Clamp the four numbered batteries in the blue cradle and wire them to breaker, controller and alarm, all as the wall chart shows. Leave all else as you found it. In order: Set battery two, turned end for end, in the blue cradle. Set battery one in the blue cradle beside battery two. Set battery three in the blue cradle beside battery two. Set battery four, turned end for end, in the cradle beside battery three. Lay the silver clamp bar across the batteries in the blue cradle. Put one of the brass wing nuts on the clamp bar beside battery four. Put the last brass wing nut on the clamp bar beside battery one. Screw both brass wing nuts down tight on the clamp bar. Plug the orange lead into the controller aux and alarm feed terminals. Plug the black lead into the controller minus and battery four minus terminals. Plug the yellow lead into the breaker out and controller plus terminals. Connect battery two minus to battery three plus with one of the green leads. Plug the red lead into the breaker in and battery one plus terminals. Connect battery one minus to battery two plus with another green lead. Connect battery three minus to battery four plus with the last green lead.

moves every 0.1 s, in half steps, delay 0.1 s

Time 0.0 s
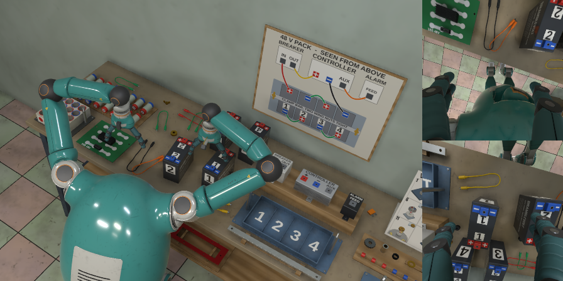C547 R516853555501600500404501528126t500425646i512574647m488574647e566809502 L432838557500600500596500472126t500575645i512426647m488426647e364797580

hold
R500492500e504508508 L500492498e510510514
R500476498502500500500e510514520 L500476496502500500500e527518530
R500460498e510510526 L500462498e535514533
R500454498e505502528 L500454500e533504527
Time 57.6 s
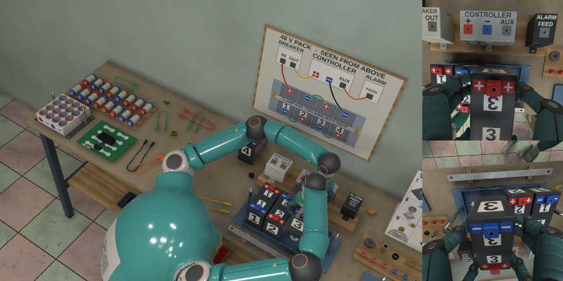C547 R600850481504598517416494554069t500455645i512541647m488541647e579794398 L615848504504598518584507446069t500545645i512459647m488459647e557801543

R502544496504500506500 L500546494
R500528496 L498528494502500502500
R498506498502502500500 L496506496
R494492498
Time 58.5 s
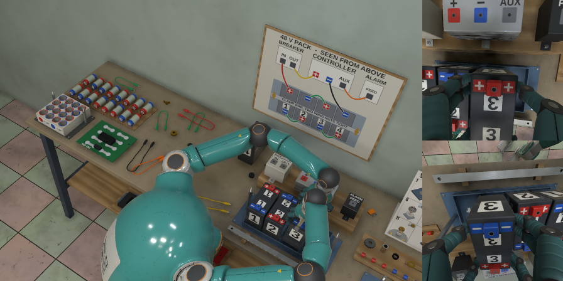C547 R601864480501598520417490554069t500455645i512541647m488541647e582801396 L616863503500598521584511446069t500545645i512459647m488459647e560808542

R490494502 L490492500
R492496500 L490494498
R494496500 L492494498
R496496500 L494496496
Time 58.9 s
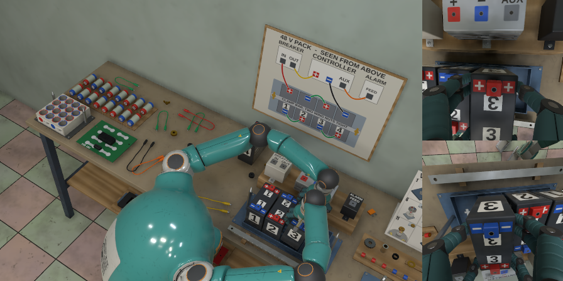C547 R600866481500598521417489555069t500455645i512541647m488541647e582801396 L615864504500598521583512446069t500545645i512459647m488459647e560809542

R496496500 L494496496
R496496498 L496496496
R496496498e500500498 L494496496
R496496498e500500500 L494496496
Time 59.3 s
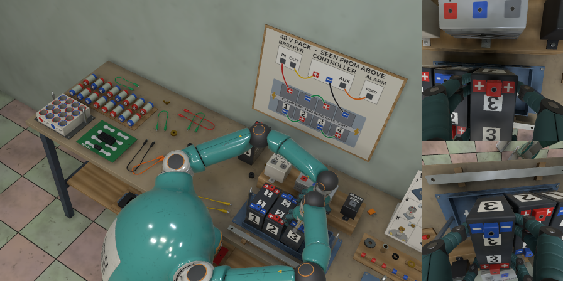C547 R600869481500598521417489555069t500455645i512541647m488541647e583802396 L615867504500598521583512446069t500545645i512459647m488459647e561810543

R496498500e500498506 L494498498
R496498500500502498500e498494504 L494498498500502498500
R496496500e500498504 L494496498498502498500
R496494498500500498500e500498504 L494494496498500498500
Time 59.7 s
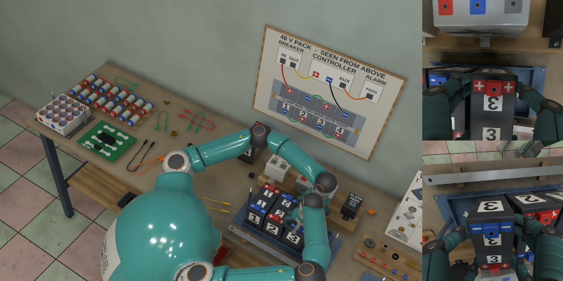C547 R600871481501598520417489555069t500455645i512541647m488541647e583803397 L615869504501598521583511445069t500545645i512459647m488459647e561811543

R496496498500500498500e500498506 L494496496
R496498498e500498506 L494498496
R496500500e502504502 L492498496
R494502500e502504502 L492500498
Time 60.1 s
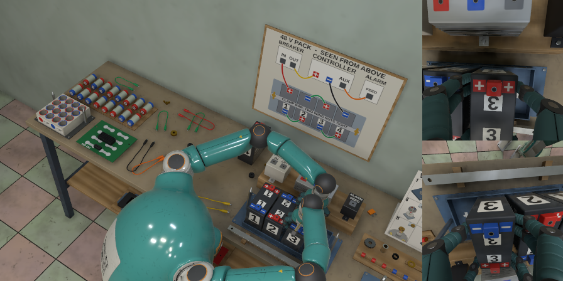C547 R600873481501598520417490555069t500455645i512541647m488541647e583803397 L616871504501598521583511446069t500545645i512459647m488460647e561812544

R494502500e500498506 L492500498
R494502500e500498506 L492500498
R494484500 L494486500
hold
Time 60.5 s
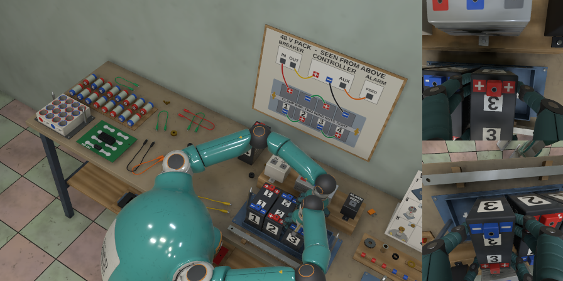C547 R600873481501598521417489555069t500455645i512541647m488541647e584804397 L616871504500598521583511446069t500546645i512459647m488460647e561812543

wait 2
R494486502
hold
R494500502t500525496i500481497m500481497 L492500500t500475496i500519497m500519497
R496504502t500499500i500499500m500500501 L494504498t500501500i500501500m500501500
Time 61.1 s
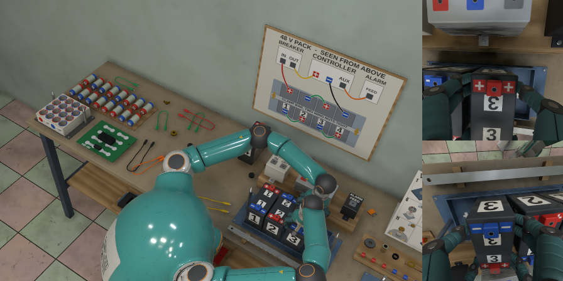C547 R601873481501598521417489555069t500455645i512540647m488541647e584804397 L616871504500598521583511446069t500546645i512459647m488460647e561812544

R496506500t500499500i500502500m500501500 L496508496t500501500i500499500m500498500
R498508498t500498500i500503500m500503500 L498508496t500502500i500497500m500497500
R502506498t500498500i500505500m500504500 L498506496t500503500i500497500m500496500
R502500498t500496500i500509500m500507500 L498500498t500505500i500493500m500491500
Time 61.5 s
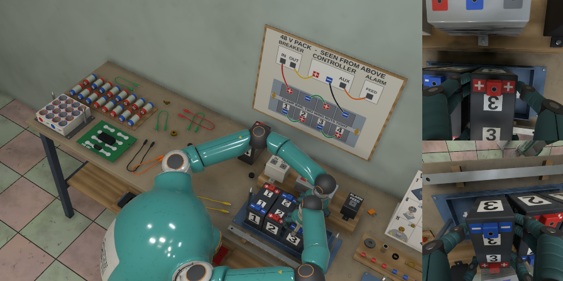C547 R600873481502598521417489555074t500451645i512542647m488543647e584804396 L616871504501598521583511445074t500548645i512456647m488458647e561812543

R498496498i500510500 L496494500t500503500i500493500m500491500
R494494498t500499500i500509499 L494494502t500501500m500491499
R492494500i500509499m500502499 L492496504t500499500m500492499
R492496500 L492496504m500493499
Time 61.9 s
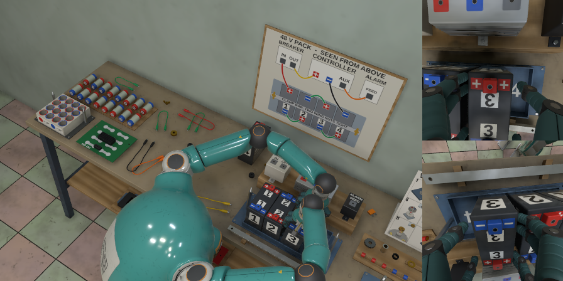C547 R601872481502598521417490555084t500448645i512548647m488550647e583804397 L616870503501598520583510445083t500552645i512450647m488452647e561812543

R494496500 L494496502
R492496500i500507499 L492494504
R490496502i500508499 Lm500493498
R490498502 L492498506i500499499
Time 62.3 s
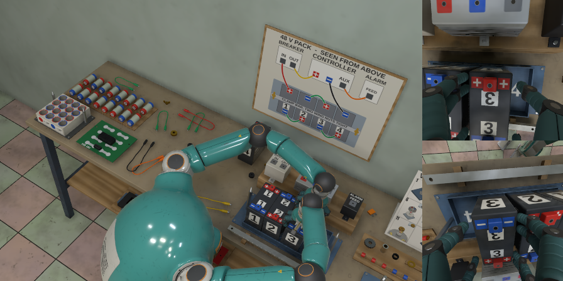C547 R600871481502598520417490555083t500449645i512547647m488550646e583803397 L615869504502598520583510445082t500551645i512450647m488452647e560811544

R492496502 L492496506m500491498
R492488502i500510499 L492488504m500490499
R492476502498500498500 L492474504498500498500
R492462502494500494500i500511499 L494464504496500494500i500500501m500490499
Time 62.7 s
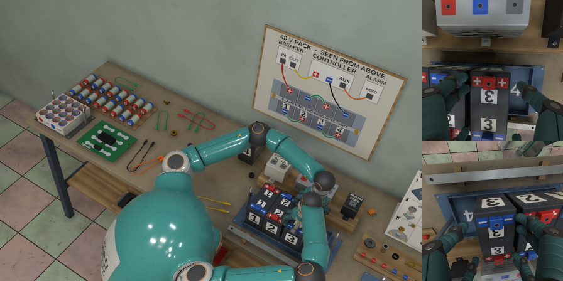C547 R600869481503598520417491555083t500449645i512548646m488550646e583802397 L614867504502598520583509445084t500551645i512450646m488450646e560810545

R496458500492498490500i500501500 L496458502492500490500m500501500
R498454500492498488500i500495500 L498456500492500488500m500505501
R498464500494500492500i500494501 L498464500494502490500i500501500m500506501
R500482500496500496500 L500482500
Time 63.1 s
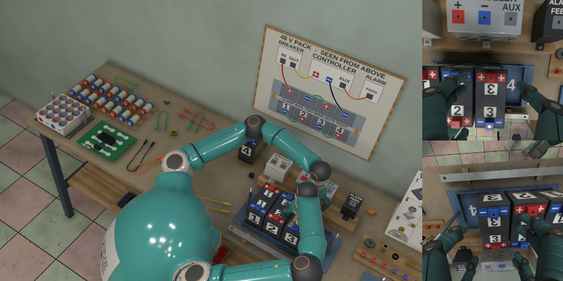C547 R599860482510598515416500555085t500449645i512553646m488550646e581797399 L614858504510598515584500445085t500551645i512450647m488447646e557806549

hold
R500500500500500500500i500499500
R500500500i500499500 Lm500501500
L498498500
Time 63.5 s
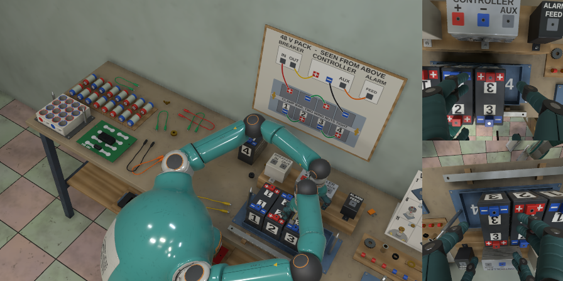C547 R599859482510598514416501555084t500449645i512550647m488550646e580795400 L614857504511598514583499444083t500551645i512451647m488450646e556805550

R498500502500502500500t500496500i500504500m500505500 L498498502t500505500i500495500m500496500
R494498518502508498500t500490500i500510500m500510500 L500498514502506498500t500510500i500490500m500491500
R487498538504516496500t500491500i500509500 L501498530504516498500
R479496558506524496500m500506500 L499496546504526496500m500494500
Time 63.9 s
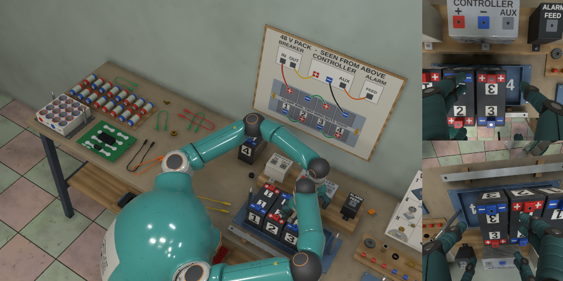C547 R598859484512598515419501558096t500443645i512556647m488556647e580795401 L614857506512598515581499442095t500557645i512444647m488445646e556805551

R475496574506530494500 L497496554506532496500
R475496580504534494500 L497496558506534496500
R476496582504534494500 L497494558504534494500
R478496582506534494500e474484587 L495494558504534494500
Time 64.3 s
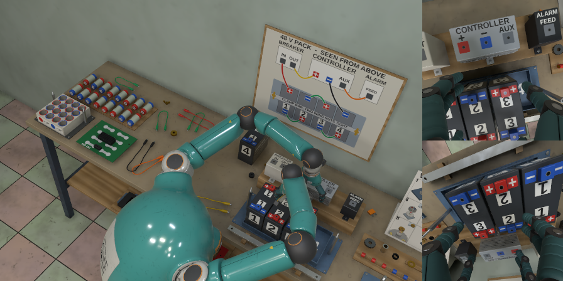C547 R593858500519597514434502576102t500440645i512559647m488559647e578792415 L613856518519597515565499424102t500561645i512441647m488441646e551805561

R477496580506534494500e468486585 L495496554504532496500
R481496566504528494500 L497496544504526496500
R487498548504520494500 L497498534504520494500
R494496526504510496500 L498496518
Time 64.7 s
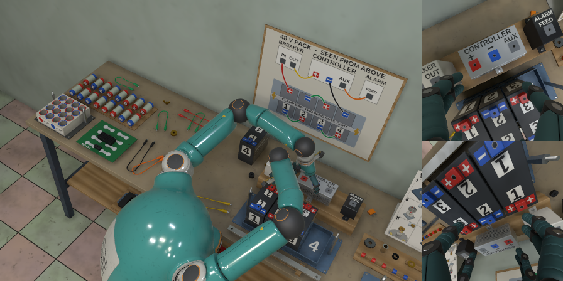C547 R589857516526596512453502588103t500440645i512559647m488559647e572790434 L613855529526596513547499412103t500561645i512441647m488441646e544806571

L498498504500504500500
hold
R500500498
hold
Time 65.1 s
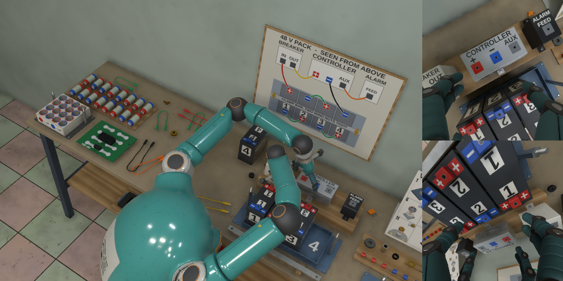C547 R588857518528595513456501590103t500440645i512559647m488559647e570789437 L612855530527595512543499410103t500561645i512441647m488441646e542806574

L500500500
L502502500
hold
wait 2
B501501503
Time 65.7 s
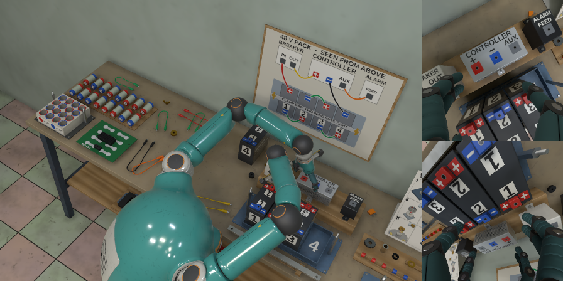C547 R588857518528595513456501590103t500440645i512559647m488559647e570789437 L613855530527595512544499410103t500561645i512441647m488441646e542807574

B503502513
B506505527
B508508542
B511511553
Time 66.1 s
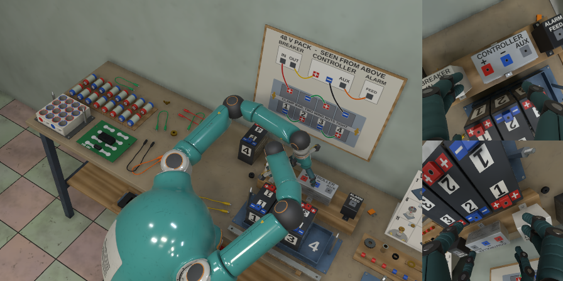C547 R586857525527595514451501587103t500440645i512559647m488559647e572789442 L610855539526595514549499413103t500561645i512441647m488441646e538806577

B513512562
B514513569
B514514572
B514515572
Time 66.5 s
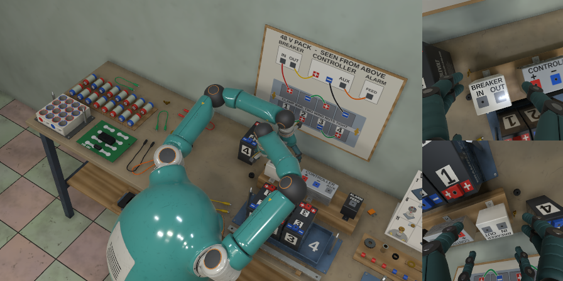C547 R576857552524595519435501576103t500440645i512559647m488559647e578789465 L596855570523595519565499424103t500561645i512441647m488441646e520806592

B513514569
B512512563
B511510554
B509508544
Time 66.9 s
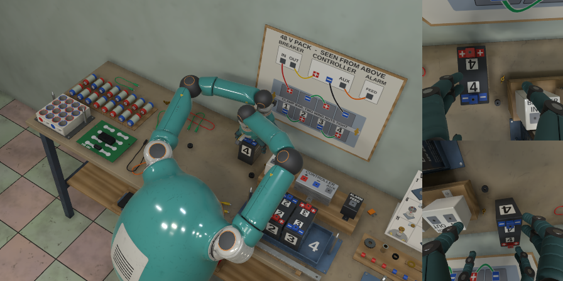C547 R559857577519595523421501561103t500440645i512559647m488559647e579789493 L576855599519595523579499438103t500561645i512441647m488441646e496807605

B506506531
B503504516
hold
hold
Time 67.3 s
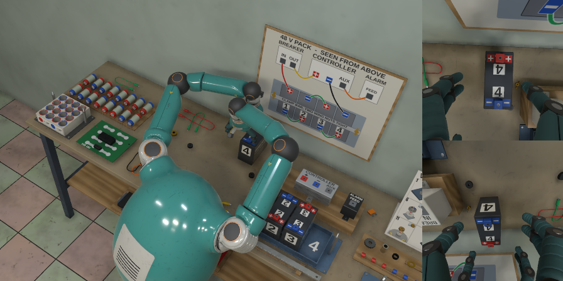C547 R551857586518595525416501554103t500440645i512559647m488559647e577789506 L566855609517596524583499445103t500561645i512441647m488441646e483807609

hold
hold
hold
R520516518 L520516520
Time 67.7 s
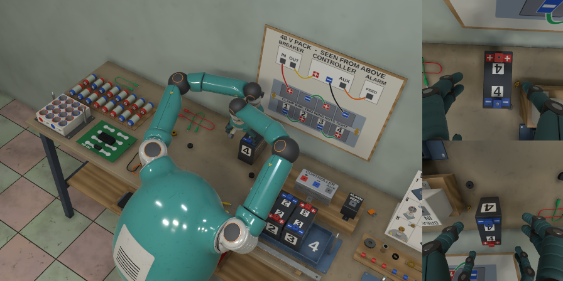C547 R552857585517595525416501555103t500440645i512559647m488559647e577789506 L566855608517595524583499445103t500561645i512441647m488441646e484806609

R541532533498500502500 L543532535500498500500
R551540541 L553542543500498502500
R547536539500500502500 L547538541
R526522522 L526522526502498500500
